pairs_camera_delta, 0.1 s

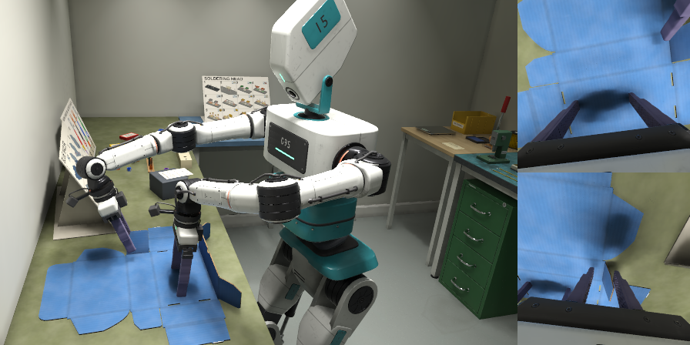R -380 208 1332, 28 85 44, -30 -35 89, 47. L -218 286 1230, -17 93 33, -28 -37 89, 119. Base. Camera 1564, 6 -93 -36

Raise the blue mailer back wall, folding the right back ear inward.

R: position x=-3 y=+1 z=+0 rotation rx=+0.8 ry=+0.1 rz=-0.1 grip=-29 | L: position x=+3 y=+14 z=+6 rotation rx=+0.1 ry=+0.8 rz=-0.3 grip=+1 | base forward=+0 left=+0 turn_left=+0.0
